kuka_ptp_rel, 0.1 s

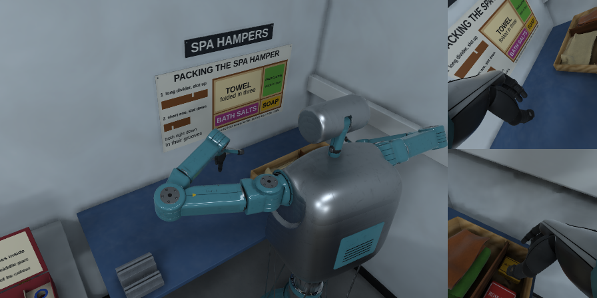R joints 51 92 -84 123 20 -67 150, 377 -510 125, 42 7 -91, 16 -99 0, 40, tips 15 9 125, 15 85 126, 6 44 73. L joints 97 82 -75 141 81 -72 41, 367 259 334, -1 0 -100, -93 36 1, 30, tips 15 -24 124, 21 -69 125, 4 -69 125. Torso joints 380. Base. Camera -580 695 1200, 72 -35 -60, -42 -91 2

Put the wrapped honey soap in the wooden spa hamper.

R: PTP_REL {A1 1.40, A2 0.04, A3 1.99, A4 1.89, A5 2.55, A6 -2.82, A7 -1.81}
R: GRIP(60.1)
R: SET_thumb({thumb_x -0.1, thumb_y -4.5, thumb_z 0.1})
R: SET_index({index_x 0.0, index_y 3.1, index_z 0.1})
L: GRIP(30.4)
